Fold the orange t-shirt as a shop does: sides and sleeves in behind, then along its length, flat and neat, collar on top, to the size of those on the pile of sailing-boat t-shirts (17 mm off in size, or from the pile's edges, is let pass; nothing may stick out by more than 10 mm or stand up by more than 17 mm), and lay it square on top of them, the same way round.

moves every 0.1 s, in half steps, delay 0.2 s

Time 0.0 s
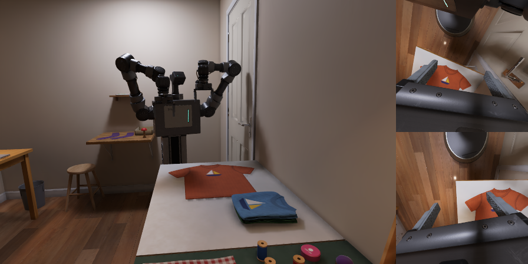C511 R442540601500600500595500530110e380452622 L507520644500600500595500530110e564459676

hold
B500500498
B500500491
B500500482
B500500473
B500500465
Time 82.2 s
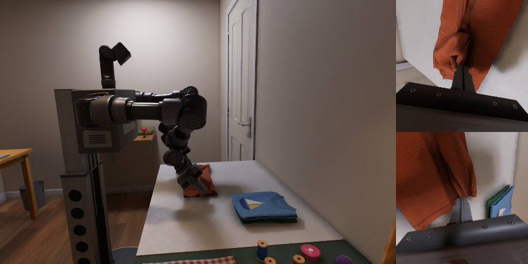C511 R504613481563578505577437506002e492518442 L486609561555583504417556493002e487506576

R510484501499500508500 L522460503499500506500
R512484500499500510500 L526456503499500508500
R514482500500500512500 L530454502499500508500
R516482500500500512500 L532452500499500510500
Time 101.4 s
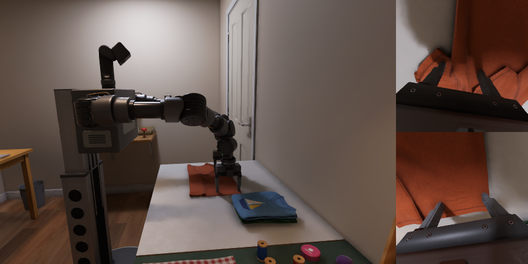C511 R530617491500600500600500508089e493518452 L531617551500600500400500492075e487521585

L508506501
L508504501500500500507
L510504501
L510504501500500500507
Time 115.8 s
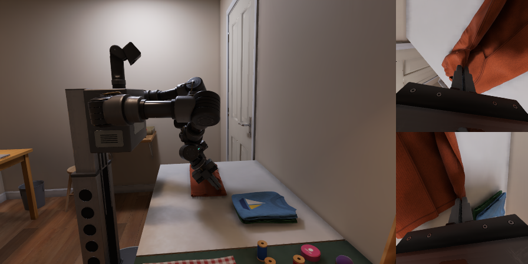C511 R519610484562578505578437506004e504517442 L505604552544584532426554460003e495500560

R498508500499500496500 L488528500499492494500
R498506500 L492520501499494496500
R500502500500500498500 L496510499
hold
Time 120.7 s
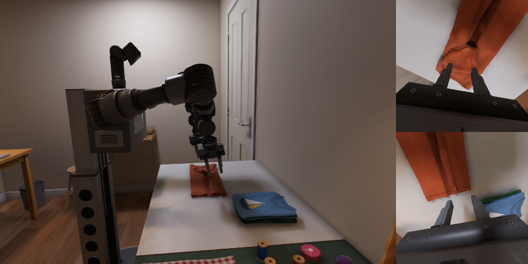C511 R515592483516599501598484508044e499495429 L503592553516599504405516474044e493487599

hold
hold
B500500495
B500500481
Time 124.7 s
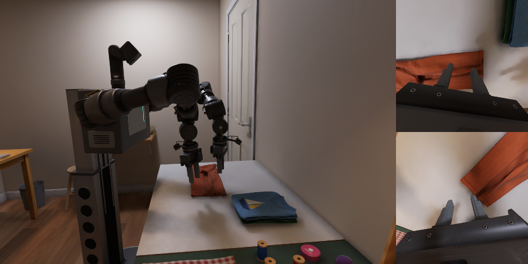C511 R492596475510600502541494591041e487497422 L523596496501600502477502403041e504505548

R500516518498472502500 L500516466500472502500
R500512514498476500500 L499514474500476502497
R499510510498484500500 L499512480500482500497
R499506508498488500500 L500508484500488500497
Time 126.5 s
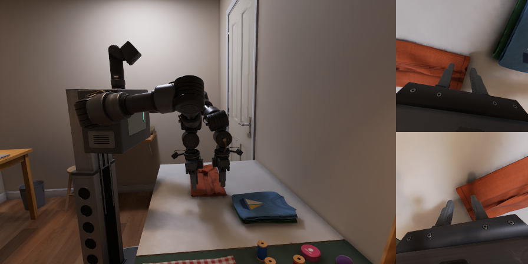C511 R492608481506600503513496599041e491505428 L523608485499600502506502400038e499516535

R500534502502500502500 L499532496502500498500
R502528502 L499528496
R500520502 L501522496
R500510502
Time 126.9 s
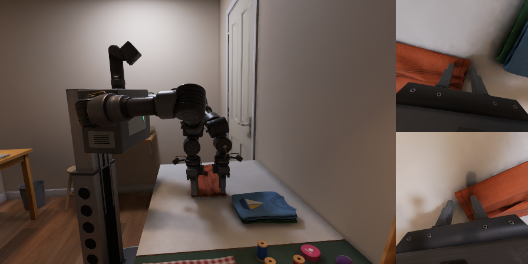C511 R492614481505600504512495599041e491511427 L523614484500600503506503400038e497521533

L500502500
R500500500
hold
hold
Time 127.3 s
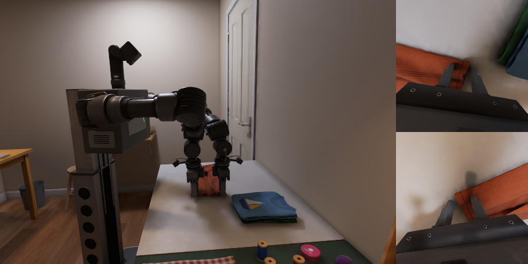C511 R492616482505600504512495599041e491512428 L523616484500600503506503400038e497522532

L500502500
R500502500
R500504500 L498504500
R500506500 L500506500
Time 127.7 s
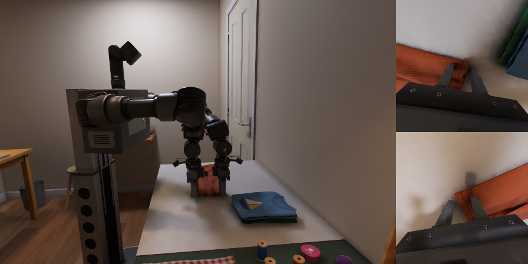C511 R492616482505600504512495599041e491513428 L523616484500600503506503400038e497523532

R500506500 L500506500
R500506502 L500506500
R500504502 L500506500
R500504500 L500506502
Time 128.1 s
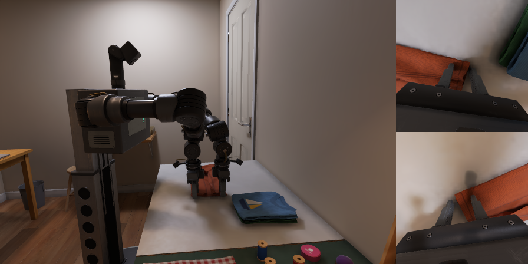C511 R492617482505600504512495599041e491514428 L523617484500600503506503400038e496523532

L500506500
R500504500 L500506500
hold
hold
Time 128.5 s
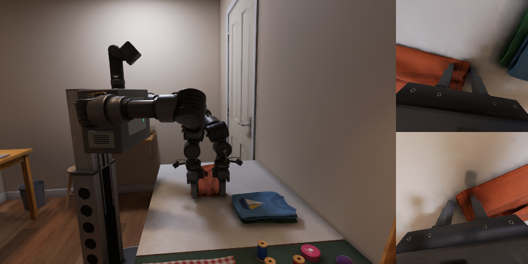C511 R492617482505600505512495599041e491514428 L523617484500600504506504400038e496524531

hold
R500504500500500502493 L500506500498500500494
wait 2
R500504498498500500500
R500506498498500500493 L500506498500500502493
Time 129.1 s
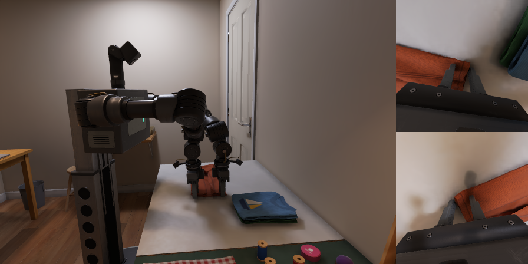C511 R492617482505600505512494599034e491514427 L523617484501600503506503400032e497524532

hold
R501504496500500502495 L500506500500500500497
hold
R501506496498500500494 L500506500498500500493
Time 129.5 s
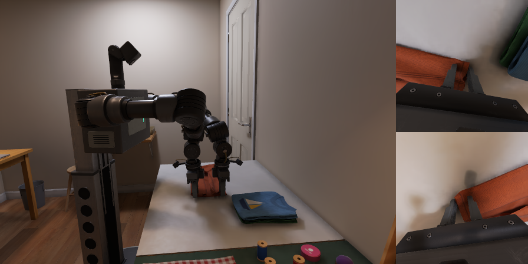C511 R492617482505600505512494599022e491514428 L523617484500600504506504400023e496524531

R500506498498500500500
R500506498498500500497
hold
R501504496500500502494 L500506498500500502493
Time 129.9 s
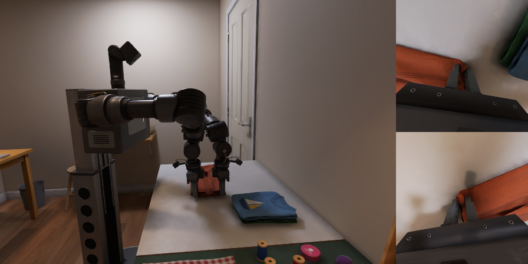C511 R492617482505600505512495599015e491514428 L523617484501600503506503400016e497524532

hold
R500506498500500502497 L500506498500500500497
R500506498498500500500
R500506498498500500497 L500506500500500500497
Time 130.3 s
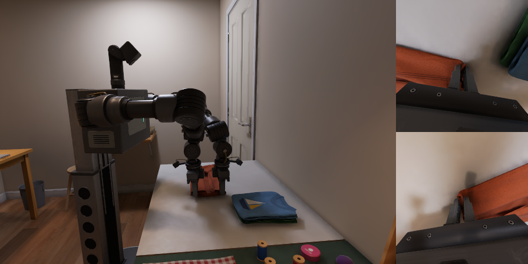C511 R492617482505600505512495599006e491514427 L523617484500600503507503400006e497524532

hold
hold
hold
R500504500
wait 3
R500500498 L502502500
R500496498498500500500 L502498500498500500500
R502488498496500499500 L502490500496500499500
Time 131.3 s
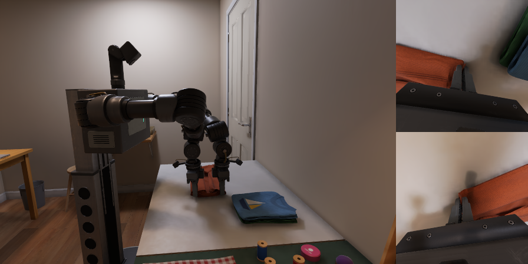C511 R492617482505600504512495599004e491513428 L522617484500600503507503400004e497524532

R502482500496500499500 L502482500494500499500
R500474500494500499500 L500474500494500499500
R498470500492500499500 L498470498494500501500
R498466498492502499500 L500466498494500501500
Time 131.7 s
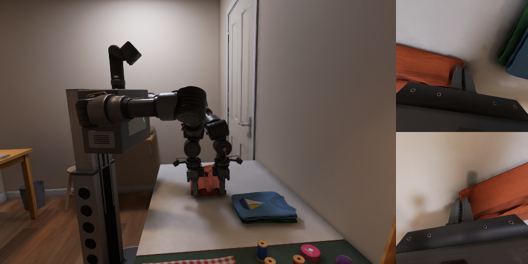C511 R493614481505600502512497599004e492510430 L523615484500600501507501400004e499521535

R501464496492502499500 L500464498492500499500
R501464496492500499500 L501464496492500499500
R501464496492500499500 L501464494492500499500
R501464492490500499500 L501464492492500501500
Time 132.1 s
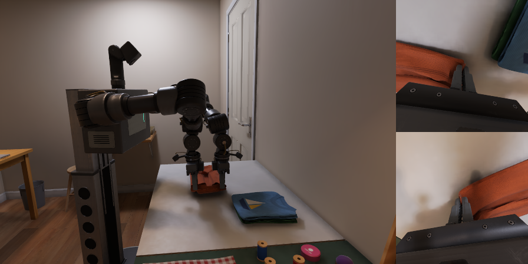C511 R492607480506600496513503599004e492503433 L523607484501600496507496400004e501516540

R501464492490500499500 L501462492490500499500
R501464492492500499500 L501464492490500499500
R501464492492500499500 L501464492492500499500
R501464490492500499500 L501464490492500501500
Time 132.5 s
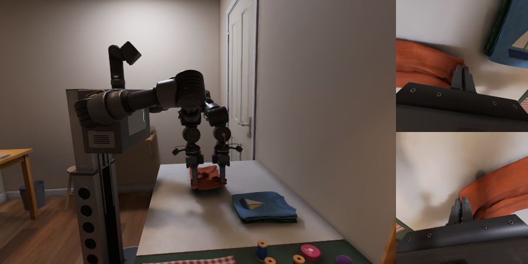C511 R493600479507599490513509599004e491496436 L523600482501599490506490401004e503512545

R501464490490500499500 L499464490492500501500
R501464492492500499500 L501464492490500499500
R501464492492500499500e490462515 L501462492490500499500
R501464494492500499500e485450520 L501464492490500499500
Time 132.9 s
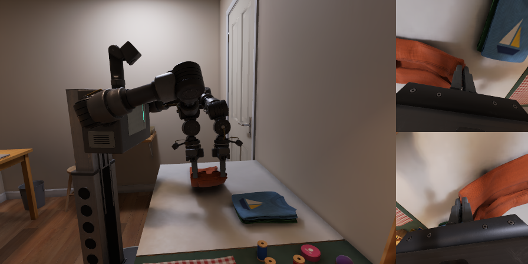C511 R493592477508598484513515598004e489490438 L523592480501599484507484401004e504508548

R499464492490500499500e482444528 L501464492490500499500
R499462492490502499500e483452522 L501464492490500499500
R501464492492502499500e484462514 L501462492490500499500
R501466494492500499500 L501466492492500501500
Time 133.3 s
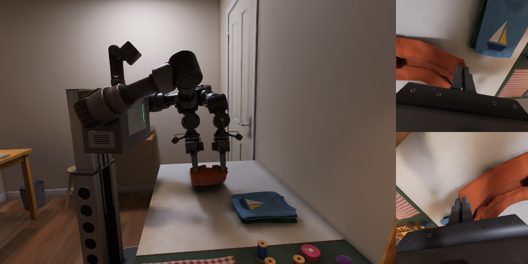C511 R493584475509597478513520597004e486479442 L523585478502597477506477403004e505505552

R501468492492500499500 L501468492492500501500
R501472494494500499500 L501472494492500499500
R501478494496500499500 L501476496494500499500
R501482496496500499500 L501482496496500499500
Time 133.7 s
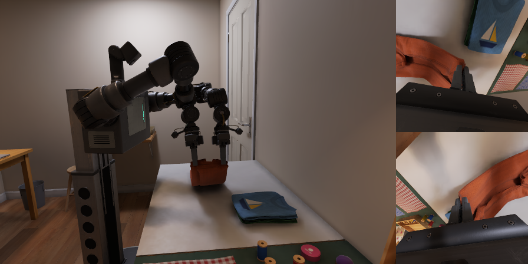C511 R493577474509596473514525596004e483474444 L524578477502596471506471404004e505502555

R501488496 L501488496496500499500
R500494498498500500500
L500498500
hold
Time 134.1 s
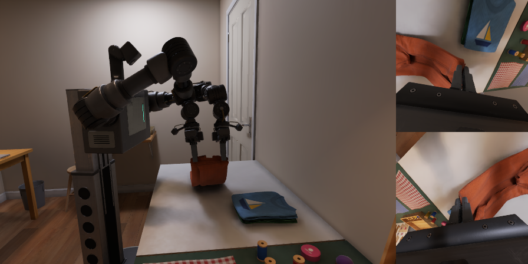C511 R493574473510595472514527595004e482472444 L524574476503595468506468405004e506501557

hold
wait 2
R499498506498500500500e498492512 L499498506
R498496514e493484527 L498494512498500500500
R497492522496500499500e489476543 L497490522494500499500
